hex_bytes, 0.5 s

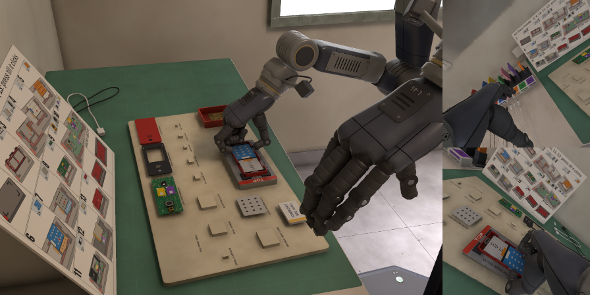R 47 522 788, 0 100 -5, -96 -1 -29, 29, tips 16 17 107, 16 77 107, 6 44 74, -10 41 66, -22 40 58. L 149 300 365, 0 100 0, 96 0 27, 96, tips 15 12 123, 21 -106 124, 4 -106 125, -13 -107 122, -28 -104 102. Base. Camera 1350, 0 54 84, 100 0 0

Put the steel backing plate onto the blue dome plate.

C098F777382E7BF804B168008008008008008008008008008008008007FB7F380A800800800800800800000800800800800800800800800800800800800800800800800800800
